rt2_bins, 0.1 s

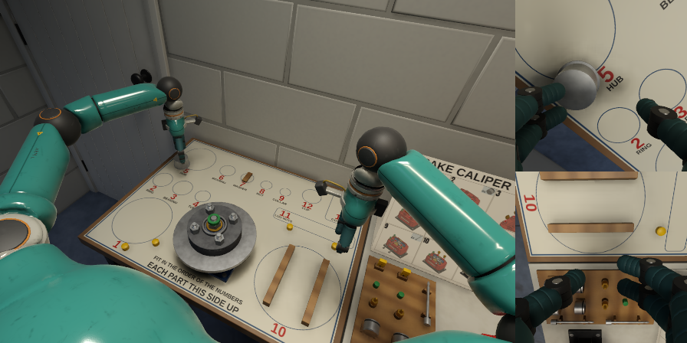R 420 -265 212, -1 0 -100, 100 3 -1, 28, tips 0 -23 145, 12 22 147, -12 22 146. L 622 314 83, 0 -1 -100, -75 -67 1, 62, tips 0 40 145, 12 -39 147, -12 -39 147. Base. Camera 21 -227 710, 68 28 -67, 42 -91 5

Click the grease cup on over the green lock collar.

0 128 128 128 128 128 128 199 128 128 128 128 128 128 128 128 128 134 134 125 128 128 128 129 128 128 128 128 128 128 128 128 128 128 128 128
